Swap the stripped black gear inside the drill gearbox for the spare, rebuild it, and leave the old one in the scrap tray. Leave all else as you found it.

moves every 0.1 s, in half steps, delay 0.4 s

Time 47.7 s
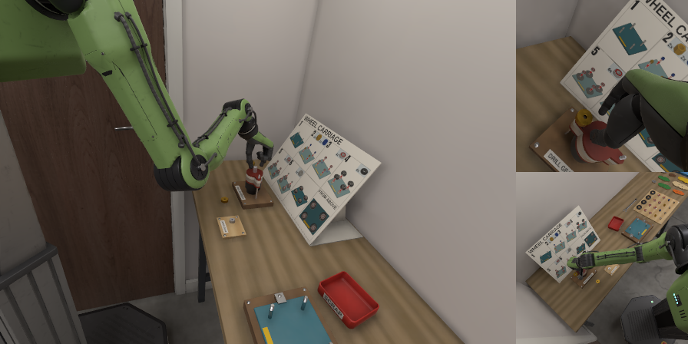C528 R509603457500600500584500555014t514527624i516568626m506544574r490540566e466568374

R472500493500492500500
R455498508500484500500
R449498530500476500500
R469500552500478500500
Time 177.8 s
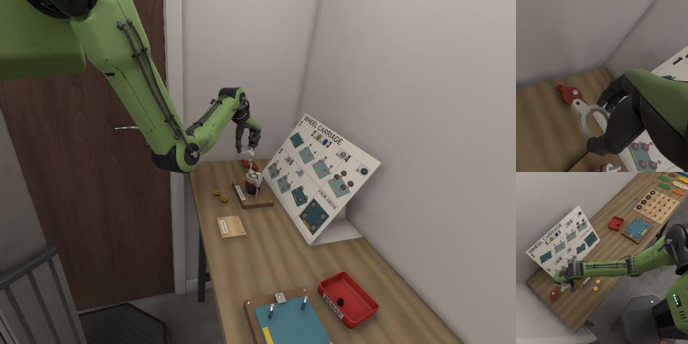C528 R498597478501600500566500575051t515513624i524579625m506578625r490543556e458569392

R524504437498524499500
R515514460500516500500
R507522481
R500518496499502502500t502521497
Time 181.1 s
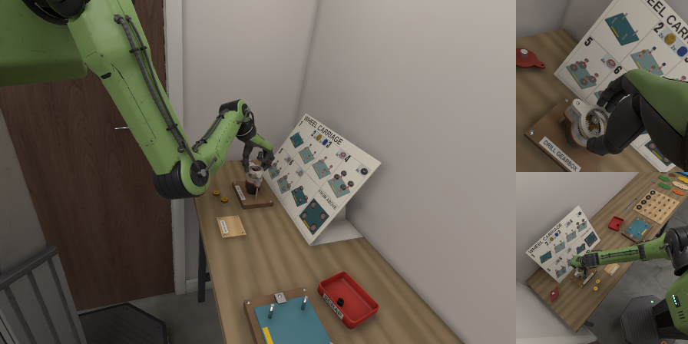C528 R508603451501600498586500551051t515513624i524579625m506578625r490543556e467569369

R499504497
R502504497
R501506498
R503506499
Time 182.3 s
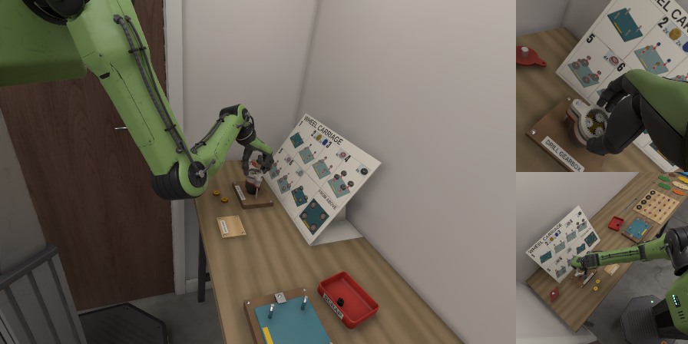C528 R508606451500600500586500551051t515513624i524579625m506578625r490543556e466570368

Rt500498500i500502500m501502500
Rt500498500i500503500m500503500
Rt500497500i500504500m500504500
Rt500495500i500506500m500507500r500499503
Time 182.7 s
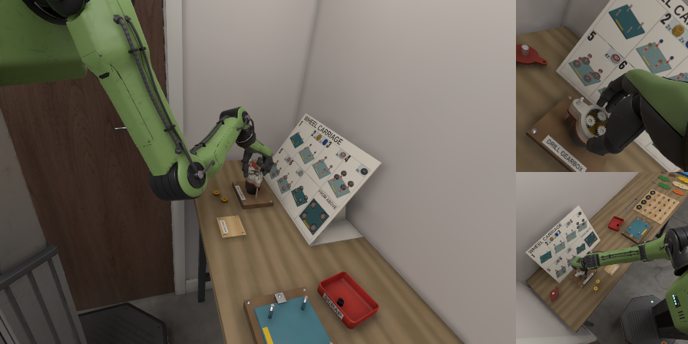C528 R508608451499600500586500551051t515512625i524579625m506578625r490543556e466570368

Rt500496500r500499505
Rt500498500r500499505
Rr500499505
Rr500499505
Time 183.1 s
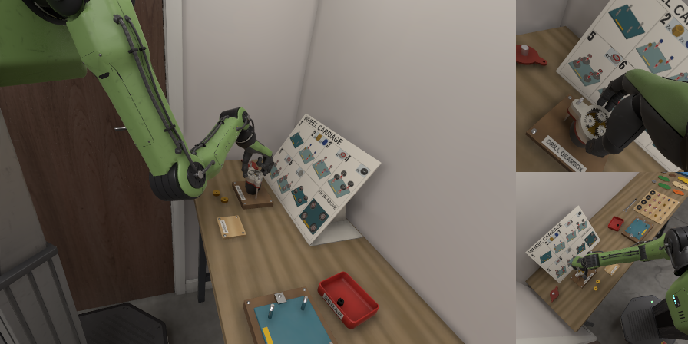C528 R508608451499600500586500551058t515509625i524583625m507581625r490543556e466570368

Rr500499504
hold
hold
R498484499500502500500
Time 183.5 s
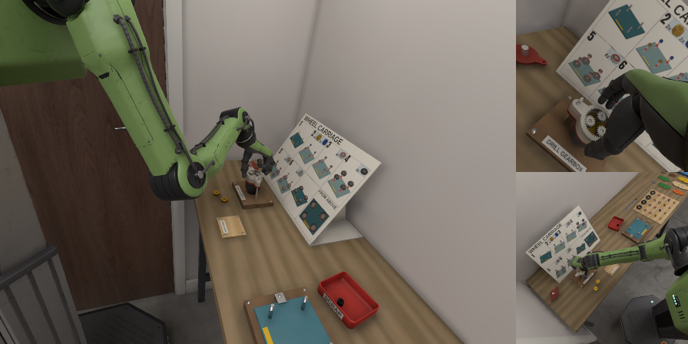C528 R508608451499600500586500551066t515506625i524587625m507587625r490541562e466570368

R498466503500504500500
R501454522
R502456543500498500500
R503470569500488500500
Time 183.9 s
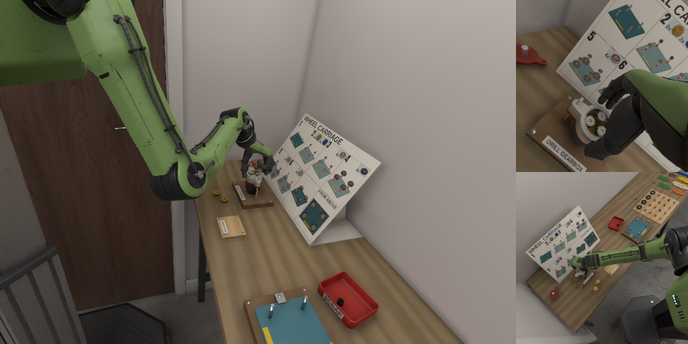C528 R508608451499600500586500551066t515506625i524587625m507587625r490540566e466570368

R503488588498478499500
R503498597498474499500
R504500598500476500500
R504500598501478498500
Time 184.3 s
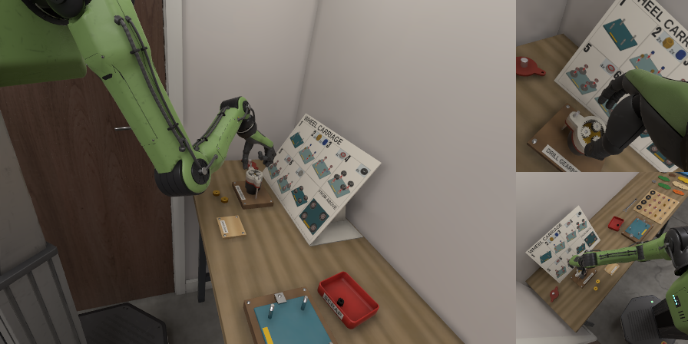C528 R508600455500600501587500550066t515506625i524587625m507587625r490540566e467570373

R504500595501478498500
R504502595500480500500
R504508591500482500500
R502522575503484499500
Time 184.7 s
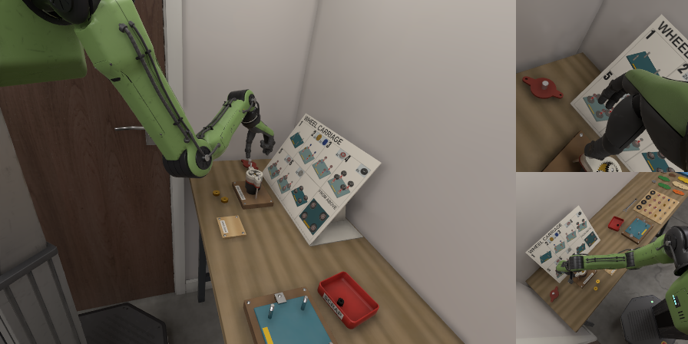C528 R509598474500600500578501563066t515506625i524587625m507587625r490540566e465569391

R501538557503488499500
R501552533500492500500
R500558519500494500500
R500552507
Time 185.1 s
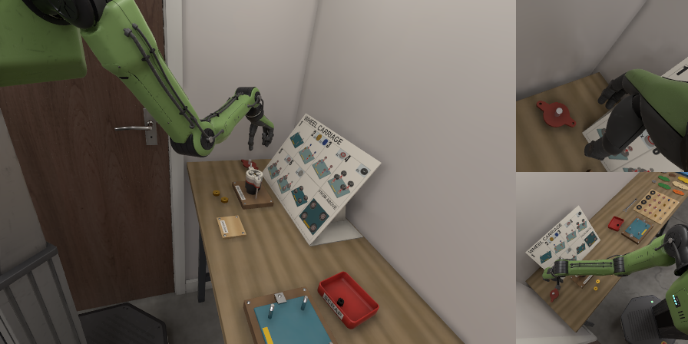C528 R510599494500600499568501574066t515506625i524587625m507587625r490540566e464563409

R501540503
R500522500
hold
R501500498501500498500
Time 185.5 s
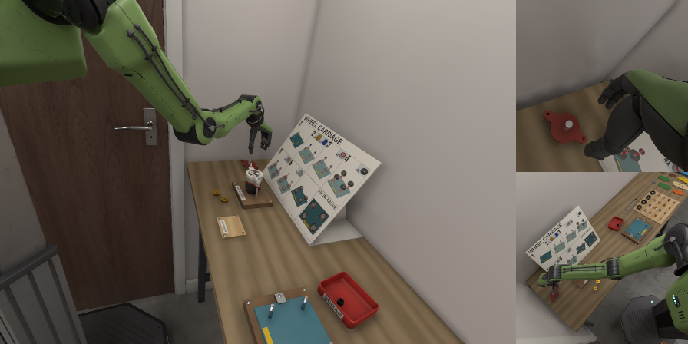C528 R510609502500600499562501578066t515506625i524587625m507587625r490540566e464559417

hold
hold
R488504509500496500500
R474512517500492500500
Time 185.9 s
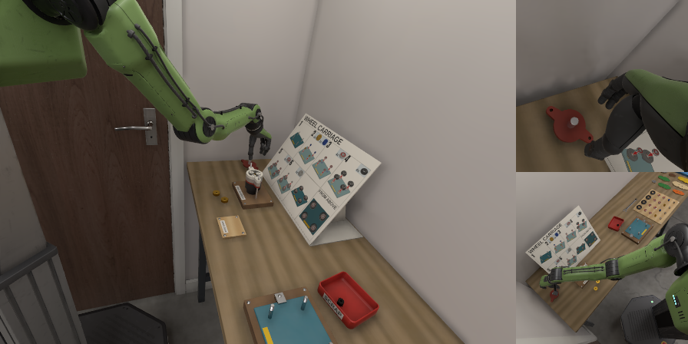C528 R510614503500600500562500579066t515506625i524587625m507587625r490540566e463559417

R468524523500488500500
R473534519500490500500
R484540511500494500500
R492540505500496500500
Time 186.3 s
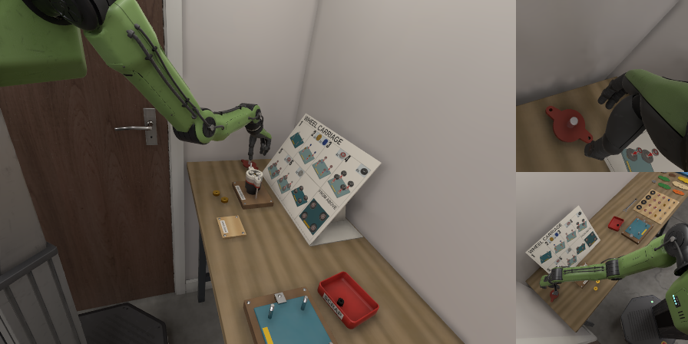C528 R509614503500600500561500579066t515506625i524587625m507587625r490540566e463559417

R497532501
R498524499
R500518500
R500514500
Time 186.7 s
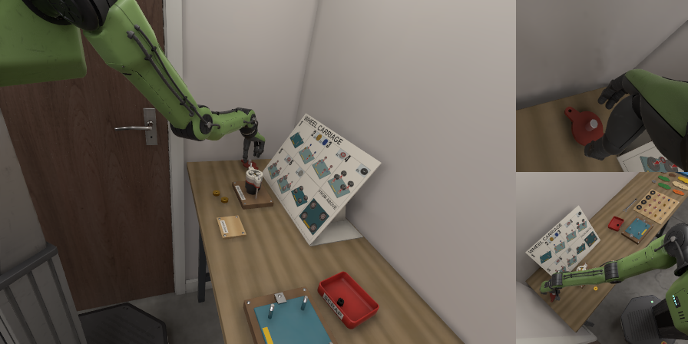C528 R504621507500600500556500583066t515506625i524587625m507587625r490540566e461558421

R500508500
R500504500
hold
hold
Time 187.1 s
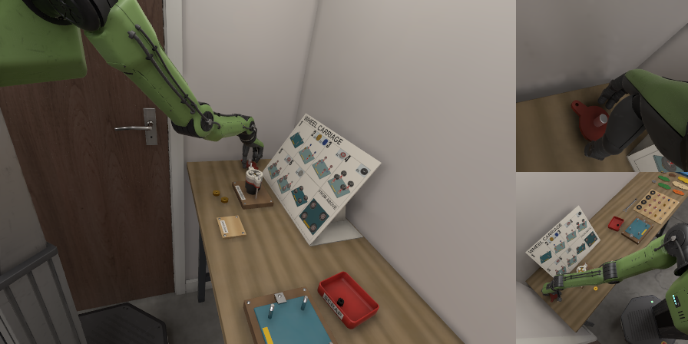C528 R504626507500600500555500584066t515506625i524587625m507587625r490540566e461557422

Rt500503500i500496500m500496500
Rt500504500i500495500m500495500
Ri500495500m500495500
Rt500504500i500495500m500495500
Rt500504500i500495500m500495500
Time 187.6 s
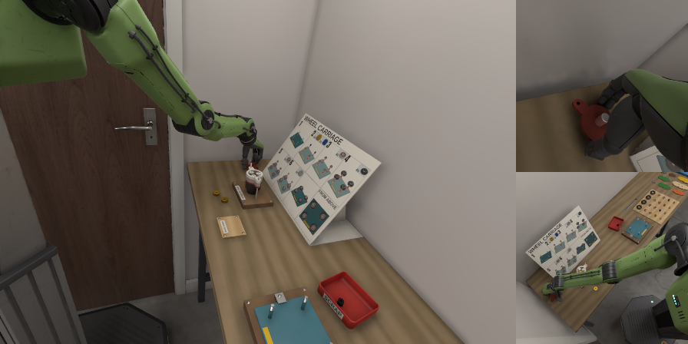C528 R504627507500600500555500584066t515506625i524587625m507587625r490540566e461556423

Rt500504500i500495500m500495500
Rt500501500i500499500m500499500
Rt501509500i499497500m499497499r500500499
Rt501517498i499493499m499493498r500500497
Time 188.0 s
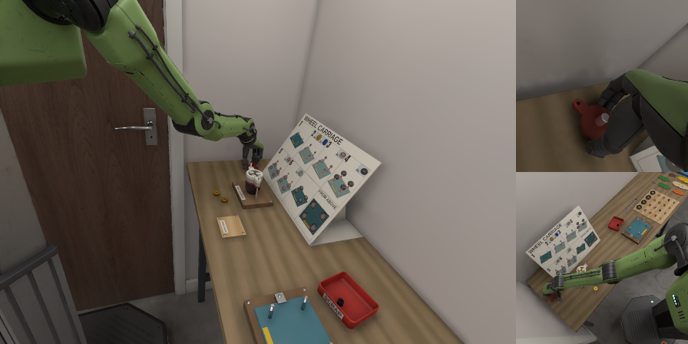C528 R504627507500600500555500584057t515510625i524581625m507581625r490540566e461556423

Rt501522497i499490499m500491498
Rt501520497m500491498r500500497
Rt501521496i499488498m500488497r500500497
hold
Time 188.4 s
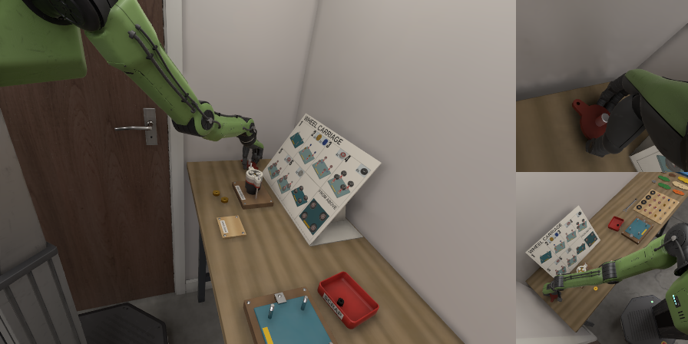C528 R504627507500600500555500584053t515511625i524579626m506579625r490540565e461556423

Rr500500497
hold
R500498500m500490498r500501497
R500488500
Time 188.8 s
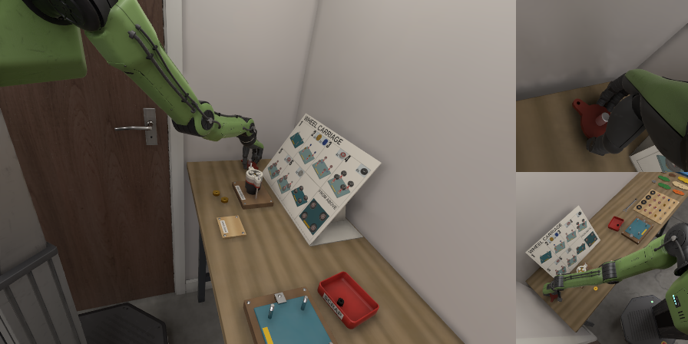C528 R504627507500600500555500584051t515513624i524579625m506578625r490541561e461556423

R500474500
R500452500r500501499
R500436500500502500500
R500424500
R499422497500504500500
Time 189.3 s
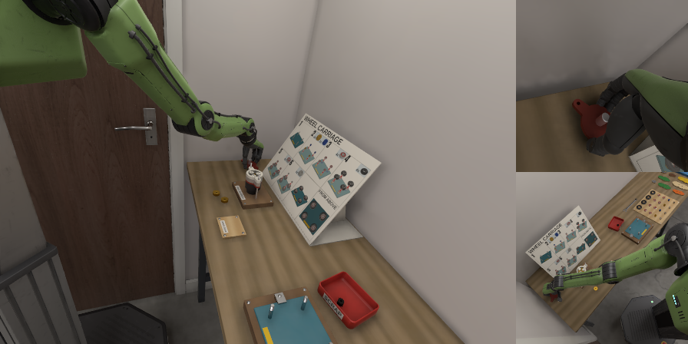C528 R504627507500600500555500584051t515512624i524578625m506578625r490541557e461556423

R499422490500504500500
R500428477500506500500
R502440457500510500500
R504454439500514500500
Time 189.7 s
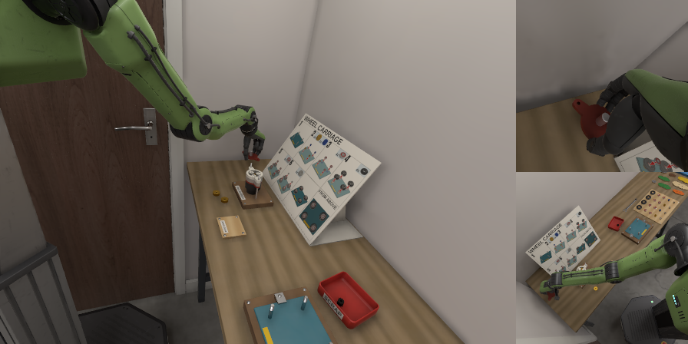C528 R504615507500600500556500583051t515512624i524578625m506578625r490542556e461559420

R504474423499516502500
R505488414497518501500
R507498411498518499500
R508500409498520499500
